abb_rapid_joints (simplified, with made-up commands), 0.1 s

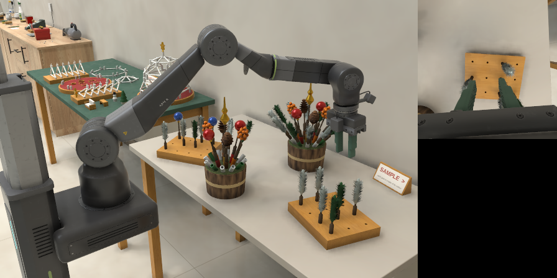R joints 27 60 38 1 77 -21, 671 -387 224, 9 -4 -100, -12 -99 2, 39. Torso joints 467. Base. Camera -312 -1103 756, 52 76 -39, 82 -57 -3
MoveAbsJ [27.4,59.7,38.0,0.6,76.5,-20.9], v10, fine, tool0;
g_MoveTo 38.6;
Set_torso [466.6];
Set_base [0.0,0.0,0.0];

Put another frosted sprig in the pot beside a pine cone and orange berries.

MoveAbsJ [31.0,62.5,35.2,3.1,74.1,-24.9], v300, fine, tool0;
Set_base [-0.2,0.1,0.0];
